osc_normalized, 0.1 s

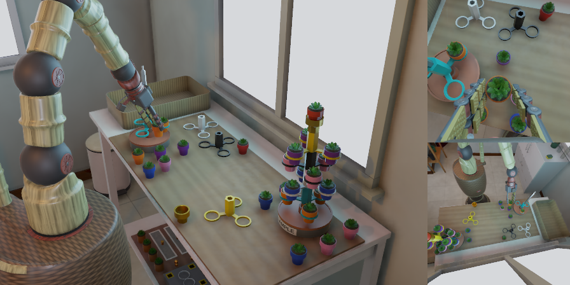R 591 174 187, 41 -6 -91, -13 -99 0, 47. Base. Camera -475 -963 992, 68 54 -50, 62 -79 -2

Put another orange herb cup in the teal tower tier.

[0.029, 0.157, -0.023, -0.005, -0.009, -0.023, 0.32, 0.000, 0.000, 0.000]
